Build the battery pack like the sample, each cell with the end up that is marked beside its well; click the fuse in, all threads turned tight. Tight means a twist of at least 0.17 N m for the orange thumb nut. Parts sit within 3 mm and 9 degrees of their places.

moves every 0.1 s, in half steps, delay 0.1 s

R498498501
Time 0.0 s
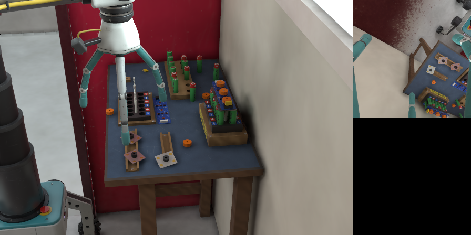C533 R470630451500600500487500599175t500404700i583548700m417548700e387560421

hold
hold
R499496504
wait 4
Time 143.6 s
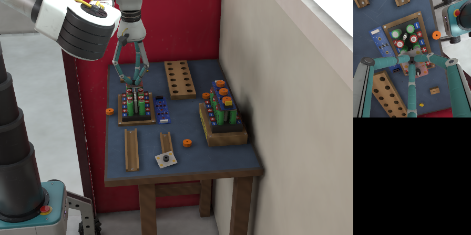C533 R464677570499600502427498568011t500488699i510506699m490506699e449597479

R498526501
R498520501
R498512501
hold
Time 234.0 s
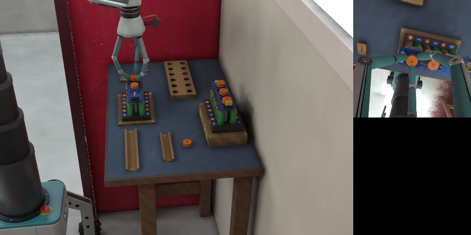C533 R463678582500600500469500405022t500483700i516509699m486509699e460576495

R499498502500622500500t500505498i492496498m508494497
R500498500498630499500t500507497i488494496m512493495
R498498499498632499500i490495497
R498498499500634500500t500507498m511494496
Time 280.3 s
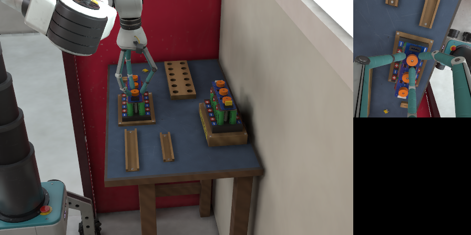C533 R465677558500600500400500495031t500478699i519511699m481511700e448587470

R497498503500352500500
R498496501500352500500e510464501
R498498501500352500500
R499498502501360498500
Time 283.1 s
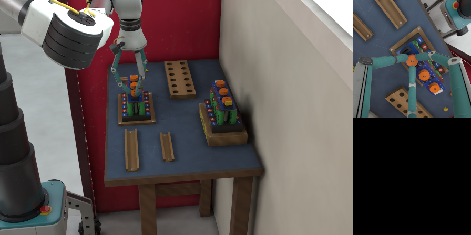C533 R465678558500600500468500595019t500484699i514507699m487508699e443598469

R497498503500634500500
R497496503500634500500
R498496501500634500500
R498498501500634500500
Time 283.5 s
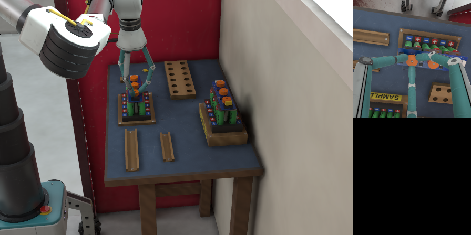C533 R465678558500600500546500589019t500484699i513507699m486508699e441604470

R499498502500632500500
R499496502500632500500e481532503
R498496501500634500500
R498496501500634500500
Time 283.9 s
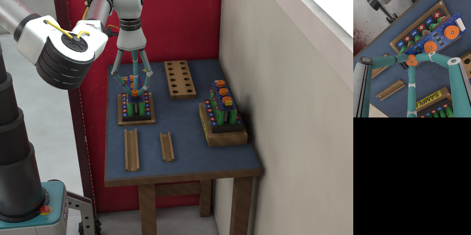C533 R465678558500600500595500530019t500484699i513508699m486508699e438610471

R498498501500634500500
R498498501500634500500e477536508
R498498501500634500500
R498496501500634500500
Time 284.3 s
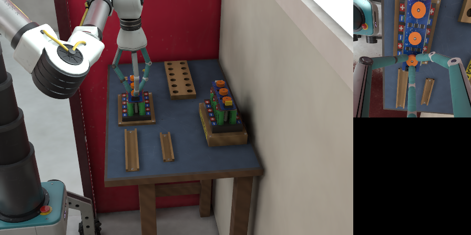C533 R465678558500600500588500452019t500484699i513508699m486508699e434617473

R498496501500626500500
R496496501500588500500
R496498501500546500500
hold
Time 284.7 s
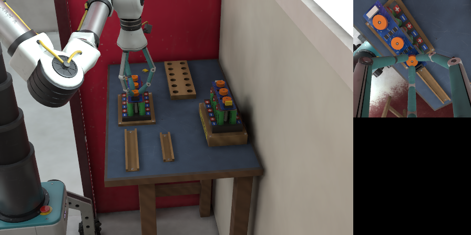C533 R465678558500600500540500409019t500485699i513508699m486508699e430623476

R498496501
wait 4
R498494501
hold
Rt500509497i484495494m516490493
hold
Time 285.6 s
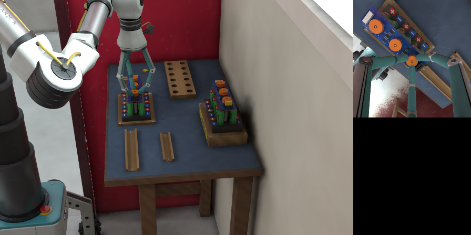C533 R465677558500600500538500407019t500484699i513508699m486508699e430623476

hold
R498492501500492500500t500505499i492497497m508495497
R498490501500478500500t500500501i500500501m500500501
R498490501498438499500t500499500i501501500m499500500e519470484
R498494501498396499500t500498500i502501500m499501500
R498498501500366500500t500497499i503501499m498501499
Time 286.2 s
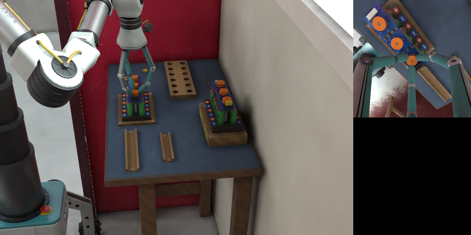C533 R465676558500600500557500418020t500484699i514508699m485508700e432619474

R498500501500356500500t500496500i505502500m496503500
R498498499500354500500i504502500
R498498501500352500500t500498501e524452482
R498498501500352500500t500498501
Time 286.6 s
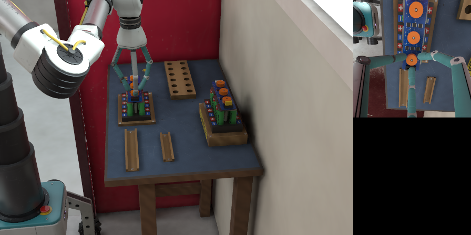C533 R465676558500600500599500488030t500479699i518510699m481511700e437612472

R498498501500352500500
R498498501500352500500
R498498501500352500500
R498498501500352500500e520456489
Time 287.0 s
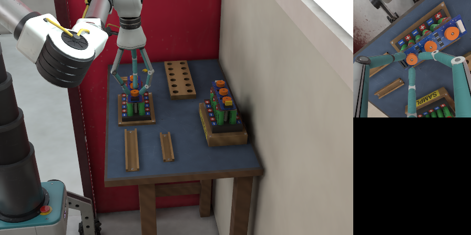C533 R465677558500600500572500569031t500478700i519511699m481511700e440605470

R498498501500352500500
R498498501500352500500
R498498501500352500500
R498498501500352500500
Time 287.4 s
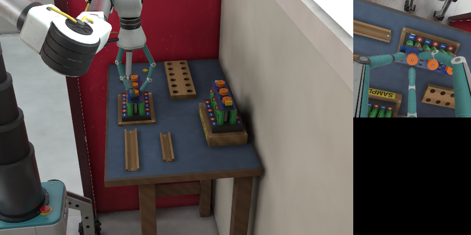C533 R465677558500600500493500600031t500478700i519511699m481511700e443598469

R498496501500352500500
R498496501501352498500e515460500
R497498503501352498500
R498498501501352498500
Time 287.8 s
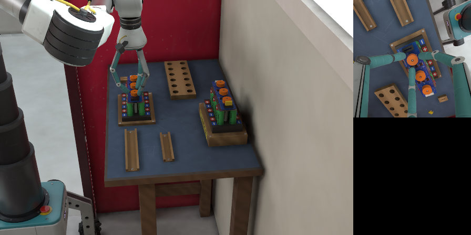C533 R465676558500600500418500558031t500478700i519511699m481511700e446592469

R498498501500352500500
R498498501498352499500
R498498501498352499500
R498498501500352500500e512464503
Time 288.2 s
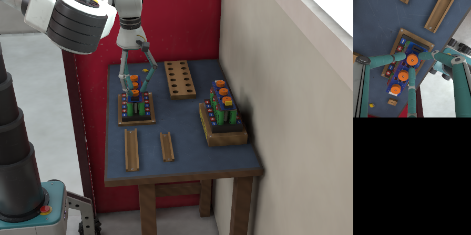C533 R465676558500600500404500474031t500478700i519511699m481511700e448586470

R498498501500352500500
R498498501500352500500
R498498501501360498500
R498496501500400500500
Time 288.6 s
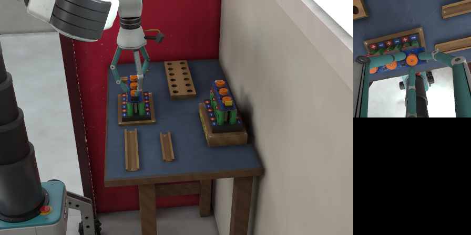C533 R465677558500600500459500409031t500478700i519511699m481511700e450581471

R498498501500448500500
hold
hold
hold
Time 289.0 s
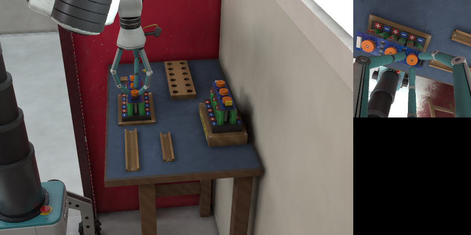C533 R465677558500600500491500400031t500478700i519511699m481511700e451579471

R498498501500500500500
hold
R498498501500508500500t500506500i496498501m505497500
R498500501500520500500
R498502501500532500500t500506500i496498500m505497500
R499502502500538500500t500501499m501500499
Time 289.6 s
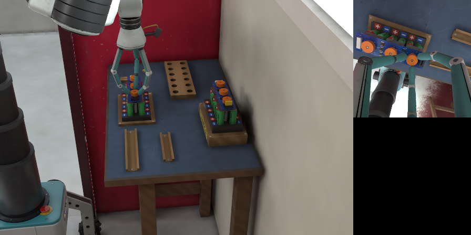C533 R465677558500600500484500401022t500483700i516509700m485508700e450580471

R499500502500556500500t500505498i494496498m506497498
R500500500500586500500t500508497i491495496m509494496
R498498501500614500500t500507498i491496497m508494497e491520493
R498498501500628500500m507493497
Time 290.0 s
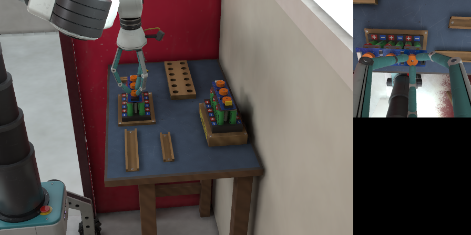C533 R465677558500600500448500415017t500485699i513506699m487509699e449583470

R498500501500632500500i493499499
R498502501500632500500t500503499i493497498m507495498
R497502503500634500500t500504499i491496497m509495497
R497502503499634502500t500505498i490495496m510494496
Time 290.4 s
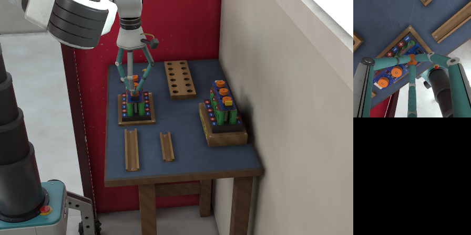C533 R465676558500600501403500476012t500489698i511505698m489507698e447588469

R499502504499634502500t500507498i488495496m511493496
R499502504500632500500i487494495m513492495e488526497
R499502504500632500500t500508498
R499502504500634500500
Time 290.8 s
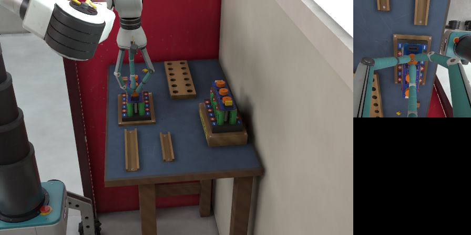C533 R465677558500600500415500552012t500489698i512505698m489508698e446593469

R499502504500634500500
R498502501500634500500
R499502502500634500500
R499502502500634500500
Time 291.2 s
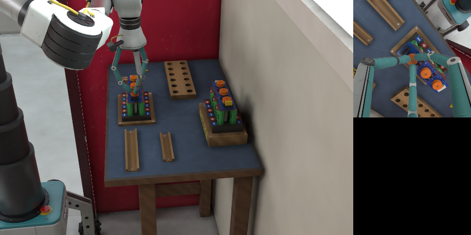C533 R465677558500600500478500598012t500490698i513505698m490508698e443599469

R499502504500634500500e484532500
R499502504500634500500
R499502502500634500500
R499502502500634500500
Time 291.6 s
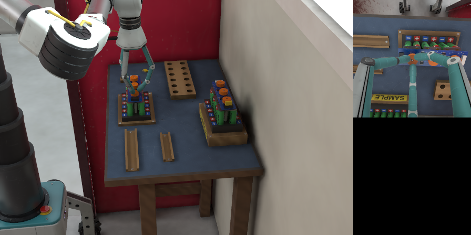C533 R465677558500600500554500584012t500489698i513504698m490508698e440605470

R499502502500632500500
R499502502500632500500e479536502
R499502502500634500500
R499502502500634500500
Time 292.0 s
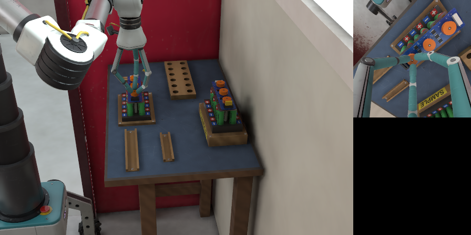C533 R465677558500600500598500520012t500489698i513504698m490508698e437611471

R499502502500634500500
R499502502501634498500
R499502502501634498500e472540511
R499502502500634500500
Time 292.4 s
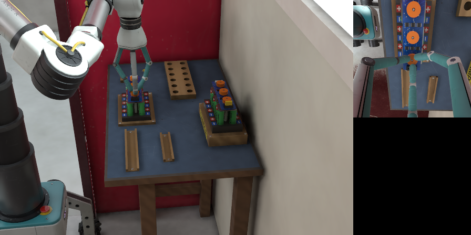C533 R465677558500600500583500444012t500489698i513504698m490508698e433618473

R499502502500610500500
R499502502498568499500
hold
hold
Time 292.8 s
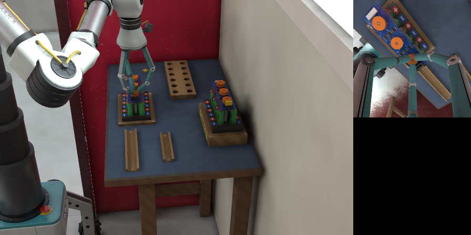C533 R465677558500600500539500408012t500489698i513504698m490508698e430623476

hold
hold
R499500502500492500500t500506498i488496496m510493496
R499498502500476500500t500499499i495500498m503497498
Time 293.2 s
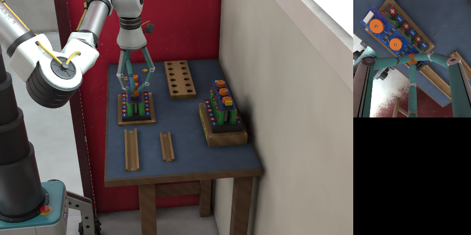C533 R465677558500600500538500407012t500489698i512505698m489508698e430623476

R499496502500436500500t500492501i504505500m494502500
R498496501501394498500t500489502i507506501m492504501e523460477
R497496503501366498500t500490502i508506502m492505502
R498498501501356498500t500496500i504503501
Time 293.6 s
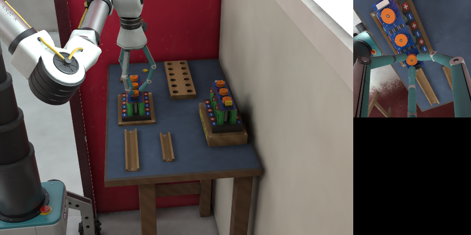C533 R465676558500600500579500438030t500478699i518510699m482510699e433618473

R498498501500354500500
R498498501500352500500t500501500
R498498501500352500500e525450484
R498498501500352500500
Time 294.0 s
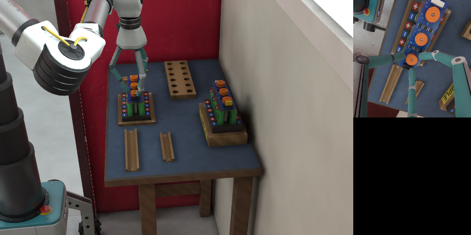C533 R465677558500600500598500521032t500478699i519511699m481511699e437610471

R498498501500352500500
R497498503500352500500
R498498501500352500500
R498498501500352500500
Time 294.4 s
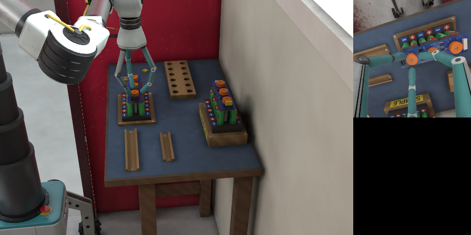C533 R465677558500600500546500589032t500478699i519511699m481511699e441603470

R498498501500352500500e517456492
R498496501501352498500
R498496501501352498500
R498498501500352500500
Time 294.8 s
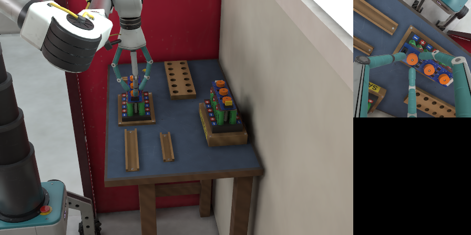C533 R465676558500600501461500592032t500478699i519511699m481511699e444596469

R498498501498352499500
R499498502500352500500
R498498501500352500500
R498498501500352500500e513462497
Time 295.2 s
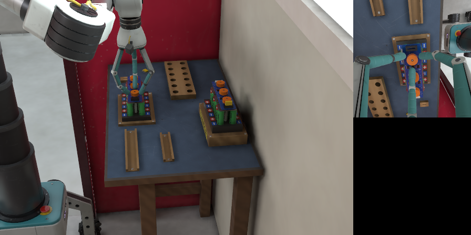C533 R465677558500600500404500528032t500478699i519511699m481511699e446591469

R498498501501352498500
R499496504501352498500
R498496501500352500500
R498498501500352500500
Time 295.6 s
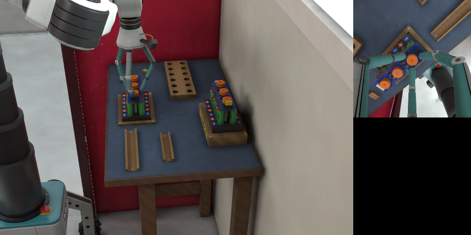C533 R465676558500600500417500444032t500478699i519511699m481511699e449585470

R498498501500352500500
R499498502501360498500e510464503
R498498501500400500500
R498498501500446500500
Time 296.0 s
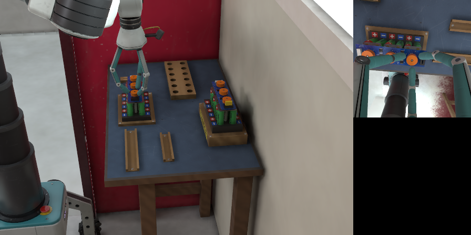C533 R465676558500600500483500401032t500478699i519511699m481511699e451579471

hold
hold
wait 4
R498500501
hold
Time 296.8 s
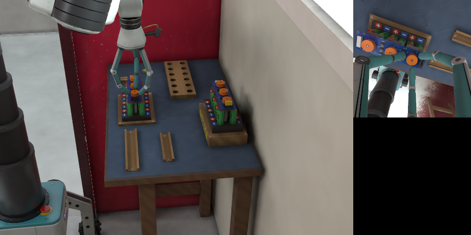C533 R465677558500600500491500400032t500478699i519511699m481511699e451579471

hold
hold
R498500501500514500500t500502500i498499500m502499500
R498502501500528500500t500504500i493496500m504497500
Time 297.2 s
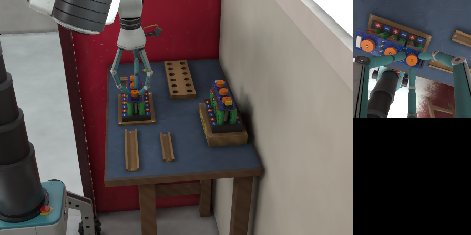C533 R465677558500600500490500401031t500479699i519511699m481511699e451579471

R498502501500538500500t500504500i496497500m504497500
R498500501500546500500t500504500i496497500m504497500
R498498501500570500500t500504500i501500500m504498500
R498498501500600500500t500501500i499500500m501500500
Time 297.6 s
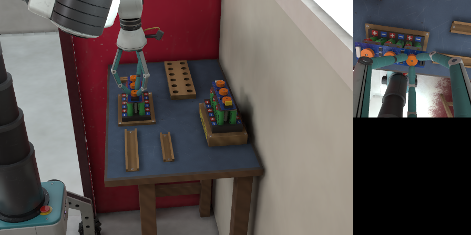C533 R465677558500600501462500407021t500483700i515508700m486509700e450581470

R498500501498622499500t500504498i492497497m507495497
R499500502498630499500t500509497i487493495m511491495
R499498502500632500500t500508497i490494496m509492496
R499498502500634500500t500506498i494496498m506493497
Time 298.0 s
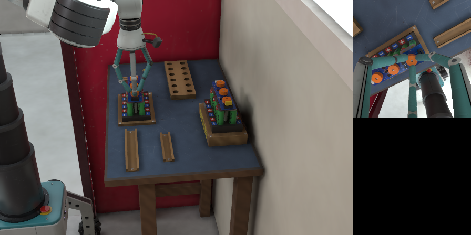C533 R465677558500600500410500457017t500485698i513507698m488509699e448587470

R499500502500634500500t500504499
R499502502500634500500t500502500i494497499m506495498e488526497
R499502502500634500500t500503500i492497498m507494498
R499502502500634500500t500504499i491496497m509493497
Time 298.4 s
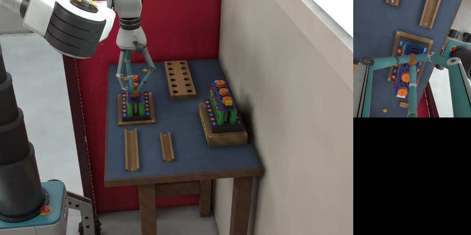C533 R465677558500600500406500535012t500488698i511505698m490508698e446591469

R499504502499634502500t500505498i489495496m510492496
R499504502499634502500t500506498i488494496m511491496
R499502502500634500500t500507498i486494495m512491495
R498502501500634500500t500509497i485493494m513490494
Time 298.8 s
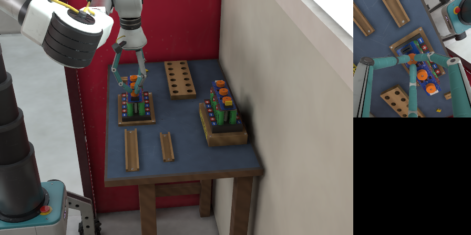C533 R465677558500600500459500591012t500488698i512505698m490508698e444597469

R498502501500632500500e484530498
R498502501499632502500
R498502501499634502500
R498502501500634500500
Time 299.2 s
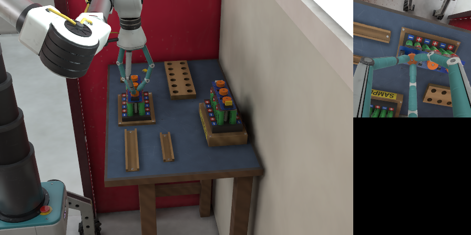C533 R465677558500600500537500593012t500488698i511505698m490508698e441603470

R498502501500634500500
R498502501500634500500
R498502501499634502500e480534505
R498502501499634502500
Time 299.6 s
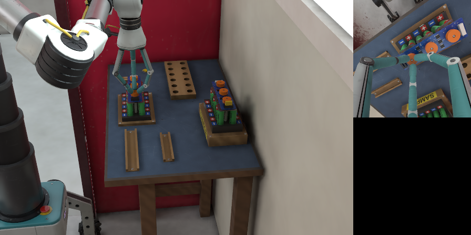C533 R465677558500600500592500539012t500488698i512505698m491508698e438609471

R497502503500634500500
R497502503500628500500
R497502503500604500500
R499502502500576500500
